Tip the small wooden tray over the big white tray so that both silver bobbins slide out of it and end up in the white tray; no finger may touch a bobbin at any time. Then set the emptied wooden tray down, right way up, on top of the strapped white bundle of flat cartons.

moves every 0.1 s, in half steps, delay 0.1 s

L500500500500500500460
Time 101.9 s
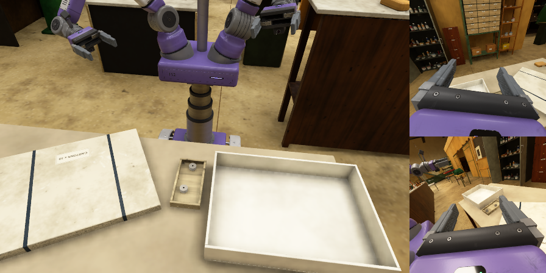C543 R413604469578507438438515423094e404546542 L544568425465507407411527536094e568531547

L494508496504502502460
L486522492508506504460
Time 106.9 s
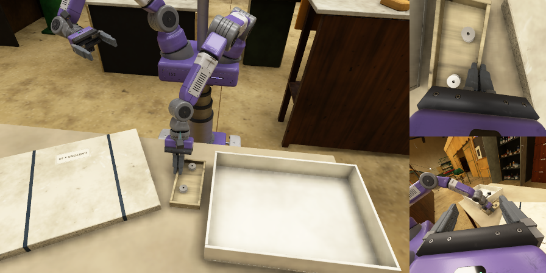C543 R413604469578507438438515423094e404546542 L479690404495591459401500512008e516589474

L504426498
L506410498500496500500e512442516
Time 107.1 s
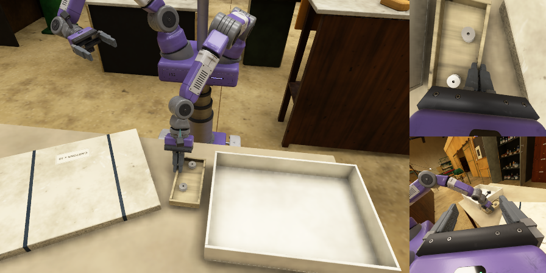C543 R413604469578507438438515423094e404546542 L479686404495591460401500512009e518586475

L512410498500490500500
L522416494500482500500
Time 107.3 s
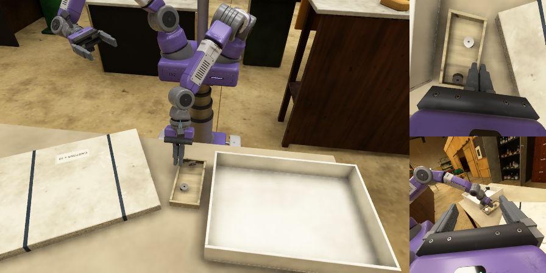C543 R413604469578507438438515423094e404546542 L479676404495591460401500511000e519579476

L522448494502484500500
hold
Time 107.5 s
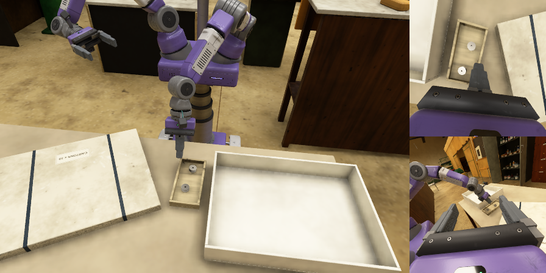C543 R413604469578507438438515423094e404546542 L482664403498591459400499503000e522572479

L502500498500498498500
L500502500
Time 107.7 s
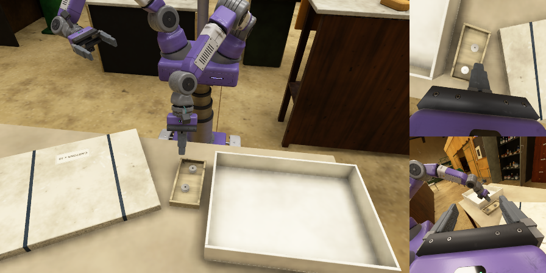C543 R413604469578507438438515423094e404546542 L483664403499591460400499501000e522572479

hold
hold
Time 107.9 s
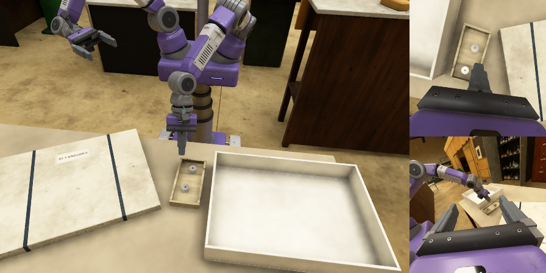C543 R413604469578507438438515423094e404546542 L483664403500591459400500501000e521572479

L496518502500504500522
L490540502500508500500
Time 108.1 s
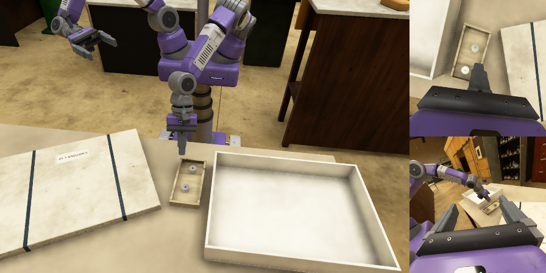C543 R413604469578507438438515423094e404546542 L483664403500591459400500501000e521572479

L484562504500512500500
L482576506500514500500
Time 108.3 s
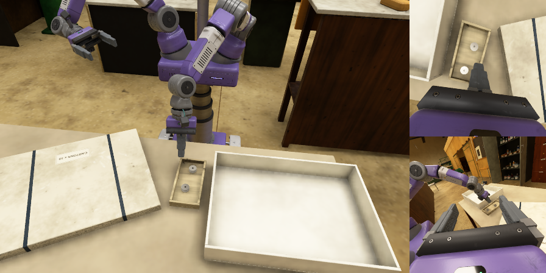C543 R413604469578507438438515423094e404546542 L482668403499591459400500504001e521575478

L488572504500512500500
L494558502
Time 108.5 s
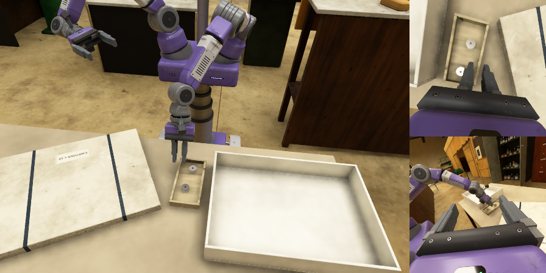C543 R413604469578507438438515423094e404546542 L480676404497592460400500509022e519580476

L498544500
L498534500
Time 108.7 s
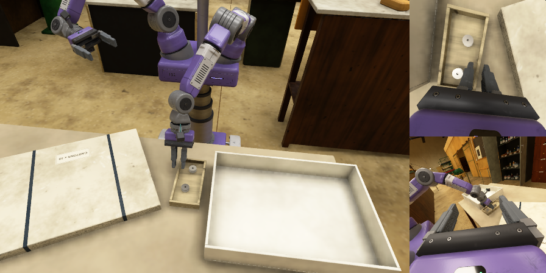C543 R413604469578507438438515423094e404546542 L479683404496592460401500512022e518584475

L500526500
L500518500
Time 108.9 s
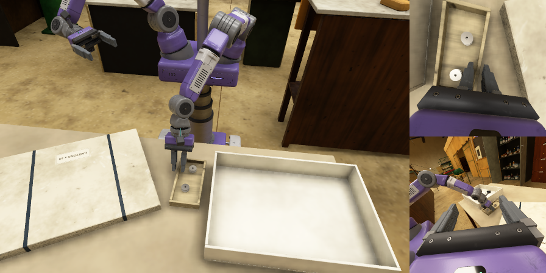C543 R413604469578507438438515423094e404546542 L479688404495592460401500512022e517588474

L500508500
hold
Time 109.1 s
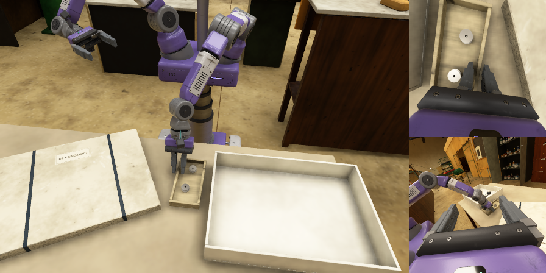C543 R413604469578507438438515423094e404546542 L479689404495591460401500512022e517588474

hold
hold
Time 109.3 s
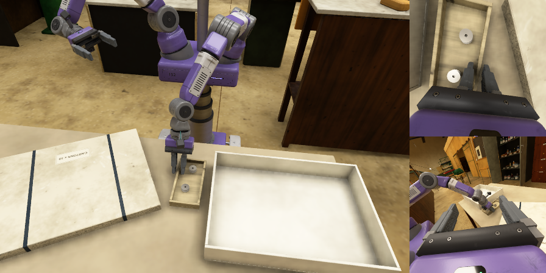C543 R413604469578507438438515423094e404546542 L479690404495591460401500512022e517589474

L500500500500500500478
hold
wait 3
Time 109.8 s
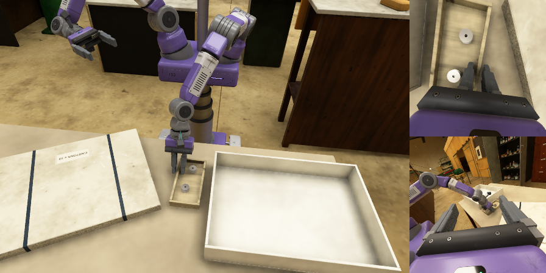C543 R413604469578507438438515423094e404546542 L479690404495591460401500512020e517589474

hold
hold
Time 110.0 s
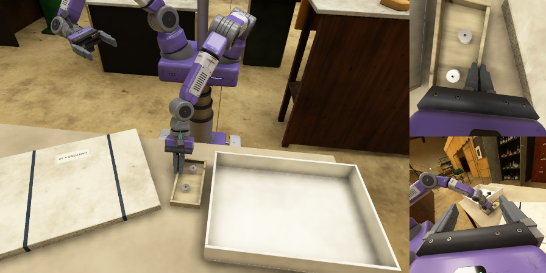C543 R413604469578507438438515423094e404546542 L479690404495591460401500512008e517589474

hold
L502490500
L502470500
